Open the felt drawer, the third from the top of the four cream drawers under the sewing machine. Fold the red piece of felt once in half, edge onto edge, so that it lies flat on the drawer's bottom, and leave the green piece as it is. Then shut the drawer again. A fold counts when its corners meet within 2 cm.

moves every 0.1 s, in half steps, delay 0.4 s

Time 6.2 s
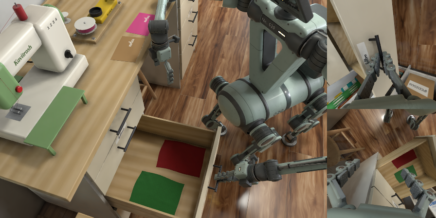C553 R484709455500600500544500410116e494662539 L539768358435574520570568477009e641666337

hold
hold
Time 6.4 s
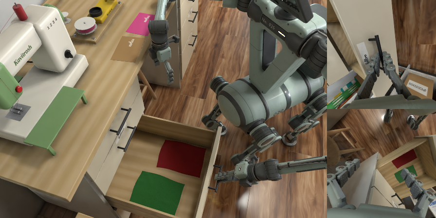C553 R484709455500600500544500410116e494662539 L539768358436574520570567477009e640665337

hold
hold
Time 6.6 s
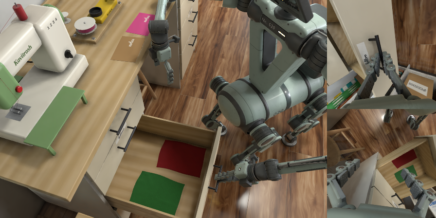C553 R484709455500600500544500410116e494662539 L539768358436574520570567477009e640665337

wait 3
R507500499 L500500500500500500517
R515500495 L503498499
R525498491 L513484499503500499500
R535496489 L524464499503500497500e561508515
R540488489e497500492 L515438495499502493500e565510517
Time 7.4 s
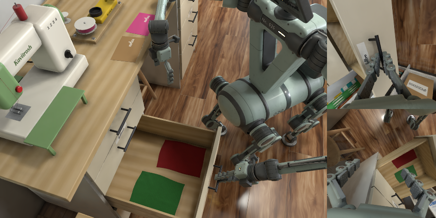C553 R484709455500600500544500410116e494662539 L539768358436574520570567477009e640665337

R538480488e497488486 L499422497497502488500e544504514
R531466489 L482414506496502483500e510496502
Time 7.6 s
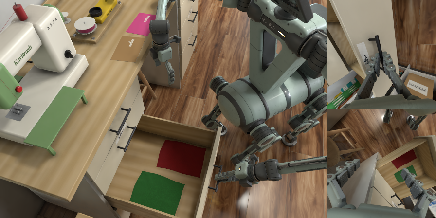C553 R485709455500600500544500410116e494662539 L539768358436574520570567477009e641665337

R525454493e498490490 L466418518495502481500e475490492
R515446495e501468492 L445442537494502478500
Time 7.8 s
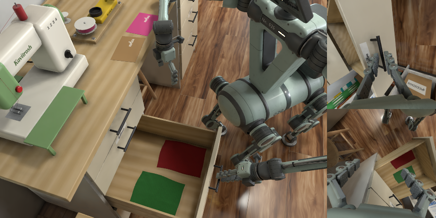C553 R488709454500600500544500410116e494662538 L541766359436574520571567478018e647666338

R505438498e507436494 L431472555492502477500
R500430500e510434498 L425492564492502477500
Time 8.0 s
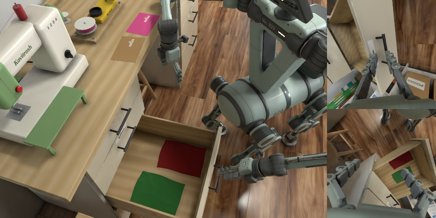C553 R494707452500600500544500410116e493661536 L542756358440577520574563477026e653667340

R500424500e513434499 L424498568492500477500
R500420500e515436495 L422496565494500478500
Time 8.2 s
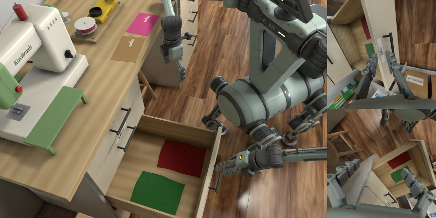C553 R496702451500600500544500410116e493660535 L539746360446582519578557475026e651666339

R500418500e519432495 L421492562496500479500
R500418500e525426498 L421486558497500477500
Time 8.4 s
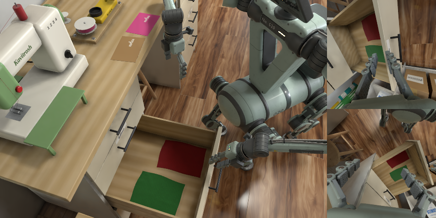C553 R497695451500600500544500410116e494653534 L532743366454587517583549473026e638662337

R500420500e526434496 L420482555498500475500
R500422500e528438495 L419478553499500478500
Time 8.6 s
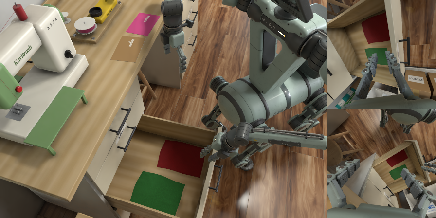C553 R497689451500600500544500410116e495645534 L526743372460590515586543471026e622659337

R500426500e532436496 L419478553499500478500
R500432500e532442496 L419476553499498478500
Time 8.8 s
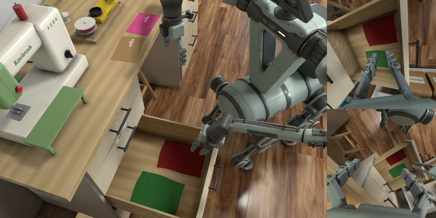C553 R497677451500600500544500410116e497638533 L515742381470595512590532470026e606656339

R500440500e528450495 L421478553499498478500
R500450500e527458494 L428480548500500480500
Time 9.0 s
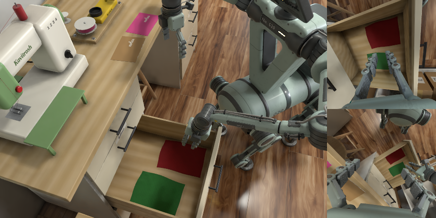C553 R497668451500600500544500410116e500630533 L506740387480597511593522470026e591654345

R500458500e520468493 L437482541499500482500
R500470500e515480495 L453486528498500488500
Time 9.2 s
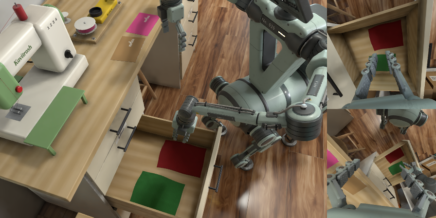C553 R497660451500600500544500410116e504623532 L497737393489599511594514470026e578653353

R500482500e512484497 L471492518498500495500
R501490498 L487498505
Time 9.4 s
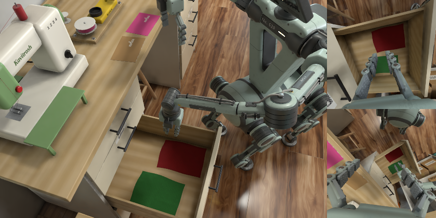C553 R497655451500600500544500410116e507618532 L491736398496599510595507471026e566653362

L496498500
hold
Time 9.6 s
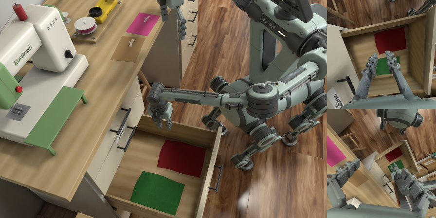C553 R497648451500600500544500410116e509614531 L482733404506599510595497470026e557655373

hold
R500502500 L500502500
